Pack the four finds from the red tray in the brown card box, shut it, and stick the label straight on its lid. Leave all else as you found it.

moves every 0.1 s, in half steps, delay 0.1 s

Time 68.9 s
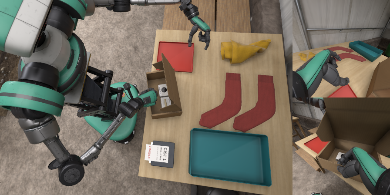C572 R483726331494582558599499511000t516538623i521551625m504551624r488550621l472550610e406688236 L545701377484570430409518538044t515494624i515413625m506456574r491460566l479460559e448680436

R533498527498522500500 L446500461
R524500520500518500500 L446502461
R512504510 L446504461
R505506503 L449504462
R502506500 L456502467
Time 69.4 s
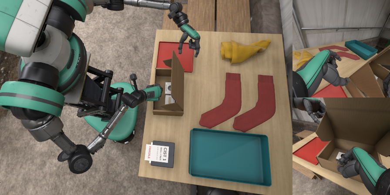C572 R490726336503582558600499496000t516538623i521551625m504551624r488550621l472550610e409693244 L532702367485570430409518538044t515494624i515413625m506456574r491460566l479460559e439682443

R500508500 L465502476
L481500487
hold
hold
hold
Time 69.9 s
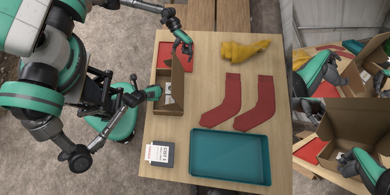C572 R490726336504581558600499496000t516538623i521550625m504550624r488550621l472550610e409694244 L526702363485570430409518538044t515494624i515413625m506456574r491460566l479460559e437682445

hold
hold
L502500500
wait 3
L489500486500494500500
L475498472498490500500
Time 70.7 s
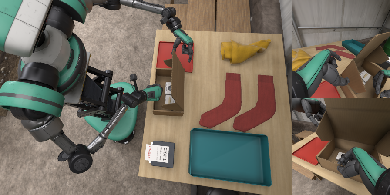C572 R490726336503581558600499496000t516538623i521550625m504550624r488550621l472550610e409694244 L525702362486570430409518537044t515494624i515413625m506456574r491460566l479460559e437682445

L461498464
L458498467
L462506478
L468514491
L473518499
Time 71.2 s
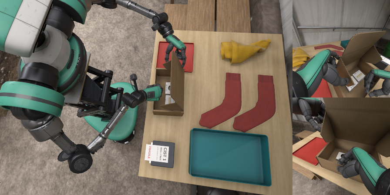C572 R490726336504581558600499496000t516538623i521550625m504550624r488550621l472550610e409694244 L516703356488570429408518534044t514494624i515413625m506456574r491460566l479460559e432682448

L476518502t502500500
L478520502500502502500
L480520504503506504500
L489518504503514506500t503500500i500503500
L495516507503522508500i500504500
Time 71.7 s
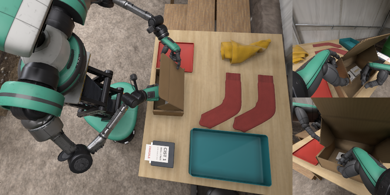C572 R490726336504581558600499496000t516538623i521550625m504550624r488550621l472550610e409694244 L510707356484570431409516538046t514494624i515410625m506456574r491460566l479460559e429682450

L501512508503526508500i500505500
L503508508503524506500t502498501
L503504504503516504500t501498501i499505501
Lt499499500i499506500
Li499506501
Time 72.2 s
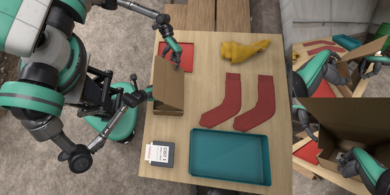C572 R490726336504581558600499496000t516538623i521550625m504550624r488550621l472550610e409694244 L510708358470570435416513553044t516493625i515411625m506456574r491460566l479460559e433683446

Rt502527487i498482491m500495498
Rt501521491i498486493m500496498r500498499
R498506500t500507497i500495498m500499499r500499500 Li499506500
R498504500t500499500i501501500m501500500r500501500l500501500
R498502500t500499500i501501500m500501500l500502500
R498500500t500499500i500502500m500502500r500502500l500503500 Li500505500
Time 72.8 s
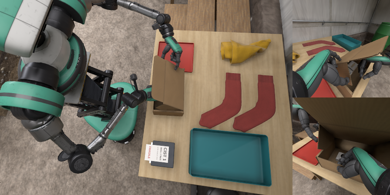C572 R490726336503582558600499495000t516536623i521552625m504551624r488551621l472551610e409694244 L510708358470570435416513553043t516493624i515413626m506456574r491460566l479460559e433683446

R498498500t500498500i500502500m500503500r500503500l500503500
R500494500500500498500t500494500i500507500m500508500r500508500l500505500
R498480500500498490500t499488501i500514500m500514501r500514500l500517500
R494466501499494482500t499491501i500513500m500512501r500512500l500515500 Li500503500
R490454500499490474500t499496501m500508501r500509501
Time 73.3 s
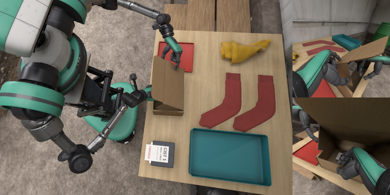C572 R490724336506581558600495496020t515528623i521563625m504563624r488562621l472564610e407693243 L510708358470570435416513553043t516493624i515414626m506456574r491460566l479460559e433683446

R482448499501488471500l500504499
R455458498502484479500
R426474493502478489500r500501500e465462449
R411486479504476499500l500501500e460440434 Li499502500e503496504
R414490461503476506500t500499500
